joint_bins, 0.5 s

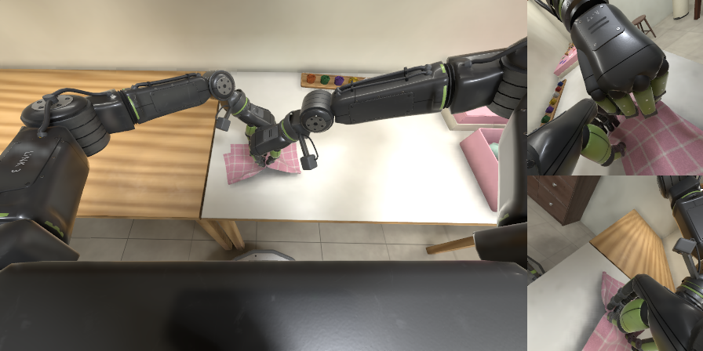R joints 94 30 -119 108 90 -26 -16, 401 -4 59, 8 0 -100, 2 100 0, 0, tips 13 37 125, 21 52 126, 3 52 126, -13 47 122, -27 49 109. L joints 73 24 -92 76 107 -52 -49, 487 5 30, -5 1 -100, 1 100 0, 28, tips 15 -26 124, 21 -68 125, 4 -68 125, -13 -67 122, -28 -70 109. Torso joints 398. Base. Head 0 62. Camera 88 0 568, 47 0 -88, 0 -100 0

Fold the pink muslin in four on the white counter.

128 128 128 128 128 128 128 0 128 128 128 128 128 128 128 128 128 128 128 128 128 128 128 128 128 128 128 128 128 128 34 128 124 128 128 135 128 128 135 128 128 137 128 128 135 128 128 128 128 128 128 128
